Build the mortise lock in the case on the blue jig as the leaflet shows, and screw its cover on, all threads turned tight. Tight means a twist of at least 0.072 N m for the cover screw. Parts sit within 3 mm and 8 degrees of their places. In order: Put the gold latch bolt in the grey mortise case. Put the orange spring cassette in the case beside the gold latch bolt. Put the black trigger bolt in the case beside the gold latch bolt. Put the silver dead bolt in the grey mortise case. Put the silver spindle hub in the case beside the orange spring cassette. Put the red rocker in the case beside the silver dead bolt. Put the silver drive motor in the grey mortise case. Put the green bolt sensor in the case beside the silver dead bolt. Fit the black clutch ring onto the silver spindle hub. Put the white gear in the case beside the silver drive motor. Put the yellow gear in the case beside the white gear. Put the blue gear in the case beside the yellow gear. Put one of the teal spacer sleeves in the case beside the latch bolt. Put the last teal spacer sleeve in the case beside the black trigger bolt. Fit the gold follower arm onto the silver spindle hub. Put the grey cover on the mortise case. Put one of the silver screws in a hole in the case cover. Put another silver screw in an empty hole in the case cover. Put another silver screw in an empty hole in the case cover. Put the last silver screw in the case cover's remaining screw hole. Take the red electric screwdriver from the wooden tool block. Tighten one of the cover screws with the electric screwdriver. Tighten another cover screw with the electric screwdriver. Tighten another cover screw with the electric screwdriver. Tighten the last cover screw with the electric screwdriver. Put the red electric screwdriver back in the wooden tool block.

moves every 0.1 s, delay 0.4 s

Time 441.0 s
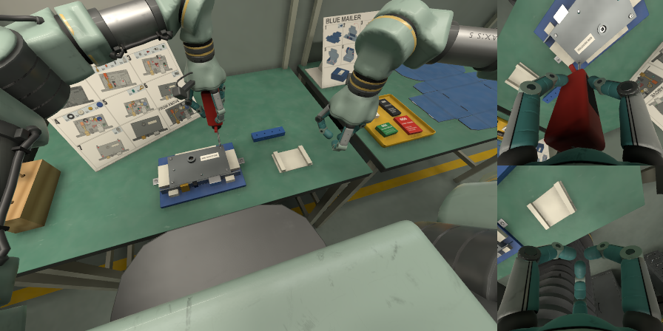C555 R551589335500600500574500433015t500485632i514508632m487508633e617532311 L472584356501600499400501492039t500522645i524485646m473483645e420531308

hold
L499505498499501500500
hold
hold
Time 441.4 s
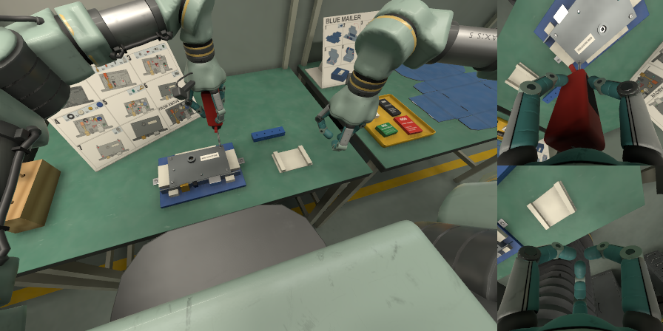C555 R551589335500600500574500433015t500485632i514508632m487508633e617532311 L472584356501600499400501492039t500522645i524485646m473483645e420531308

L499506498
hold
hold
hold
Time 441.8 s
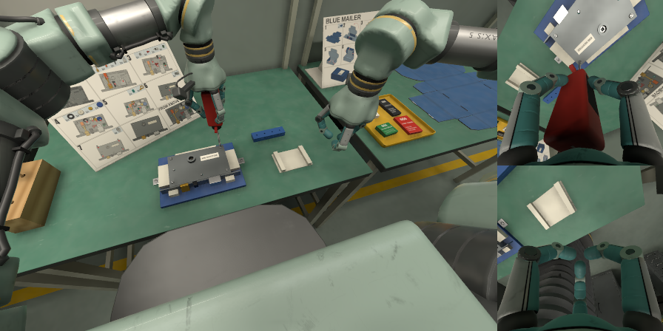C555 R551589335500600500574500433015t500485632i514508632m487508633e617532311 L472585356501600499400501492039t500522645i524485646m473483645e420531309

hold
hold
hold
hold
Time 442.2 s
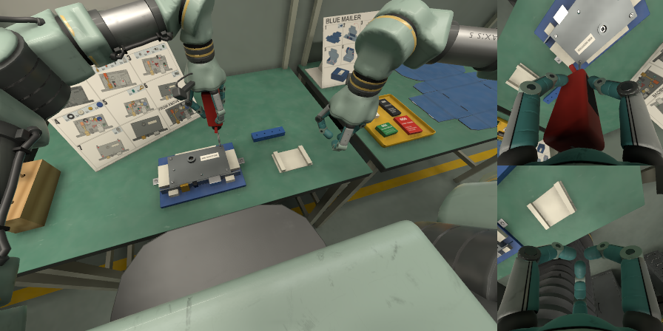C555 R551589335500600500574500433015t500485632i514508632m487508633e617532311 L472585356501600499400501492039t500522645i524485646m473483645e420531309

L499503498
hold
hold
L499502498500501500500
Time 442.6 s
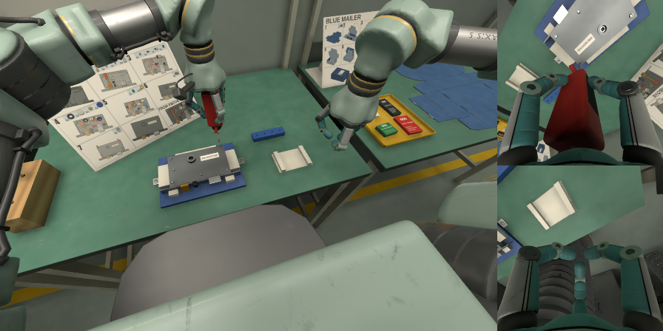C555 R551589335500600500574500433015t500485632i514508632m487508633e617532311 L472585356501600499400501492039t500522645i524485646m473483645e420531308

hold
hold
hold
hold
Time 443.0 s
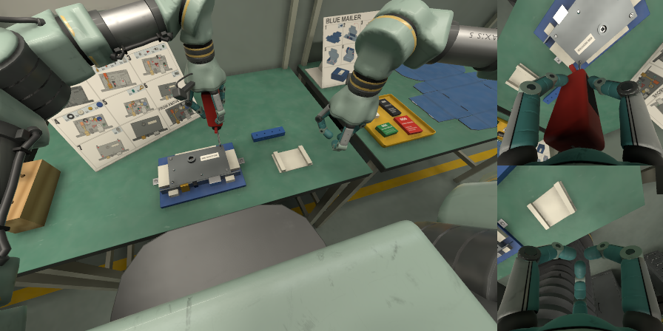C555 R551589335500600500574500433015t500485632i514508632m487508633e617532311 L472585356501600499400501493039t500522645i524485646m473483645e420531308

hold
hold
hold
hold
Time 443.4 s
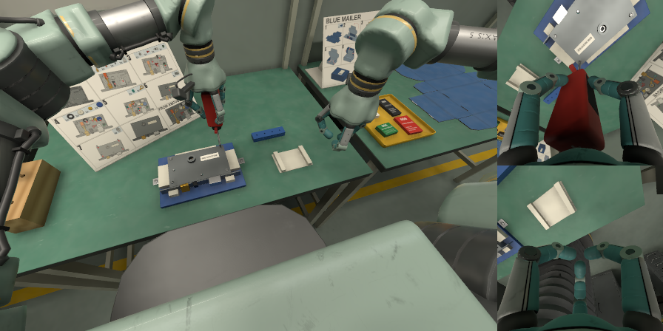C555 R551589335500600500574500433015t500485632i514508632m487508633e617532311 L472585356501600499400501493039t500522645i524485646m473483645e419531308

hold
L499501498
L499502498
hold
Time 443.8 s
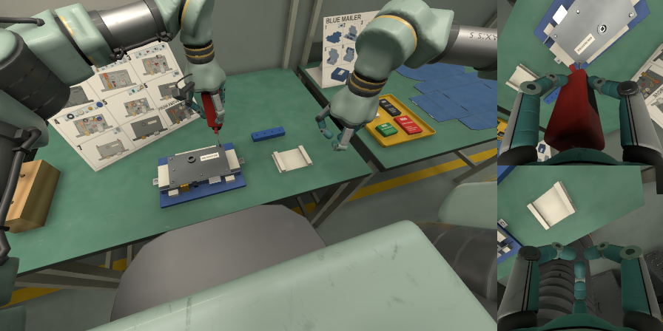C555 R551589335500600500574500433015t500485632i514508632m487508633e617532311 L472585356501600499400501493039t500522645i524485646m473483646e419531308

Li458514473m543514475
L499501498500501501500
L499498499500500500500
Li459518471m545512474
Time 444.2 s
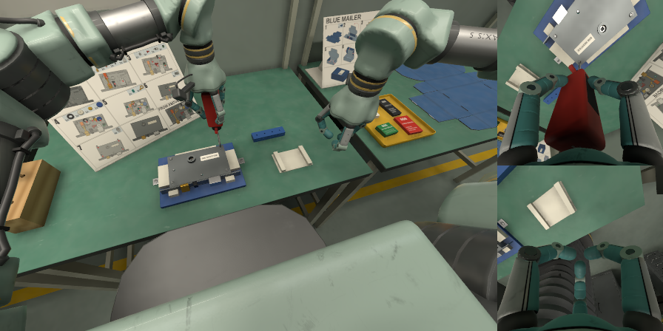C555 R551589335500600500574500433015t500485632i514508632m487508633e617532311 L471585356501600499400501493039t500522645i523483646m472484646e419532308

Lt499486493i459520470m546510474
Lt499486493i460521470m547509473
Lt499486493i462521472m548508473
Lt499486493i462520473
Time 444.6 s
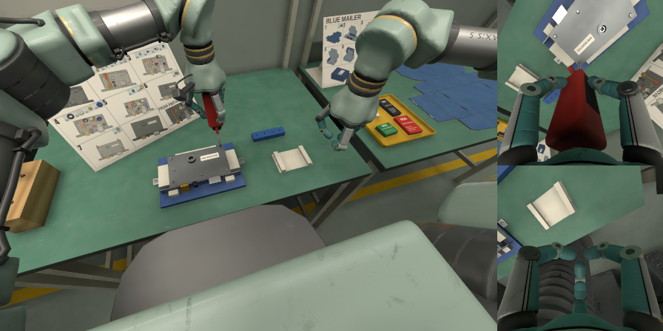C555 R551589335500600500574500433015t500485632i514508632m487508633e617532311 L471585356501600499400501493039t500521645i520481645m470486646e419531308

L499498498500498500500t499486493
L499498498500494500500
L500498498500491500500t499485493i462519473
L500498498500489500500t499485493i462518474
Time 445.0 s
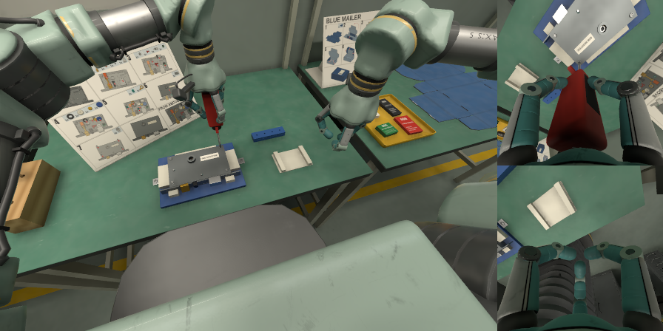C555 R551589335500600500574500433015t500485632i514508632m487508633e617532311 L471585356501600499400501492039t500522645i521482645m470486646e419532308

L500497498500490500500t499485493
Lt499485493
L499495498t499485493
L499494498t499485493i459516473m544513473
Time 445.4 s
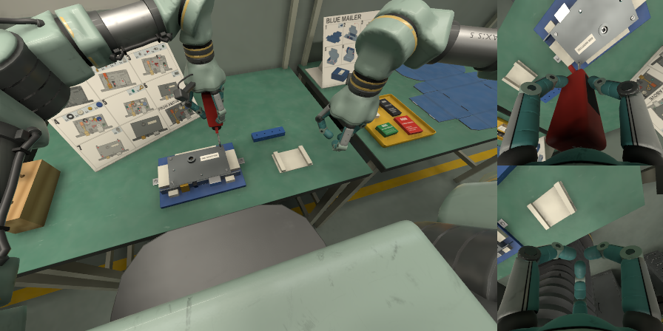C555 R551589335500600500574500433015t500485632i514508632m487508633e617532311 L471585356501600499401501486039t500522645i522484646m472484646e419532308

L499492498t499485493m544514473
L499490498t499485493m544514472
L499490498t499485493
Lt499485493i458515473
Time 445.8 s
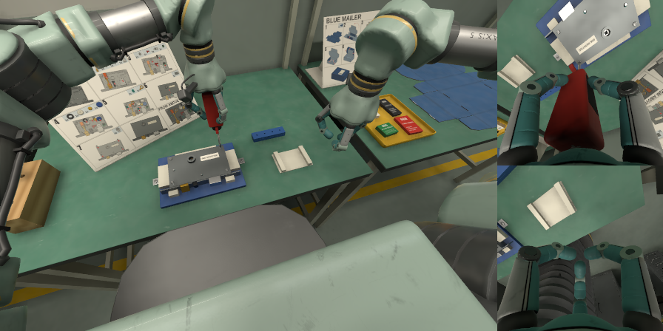C555 R551589335500600500574500433015t500485632i514508632m487508633e617532311 L472585356501600499402501479039t500522645i524485646m473482646e419532308

Lt499485493i458514473m543515473
Lt499486493
Lt499486493i457514472
Lt499486493i457513472
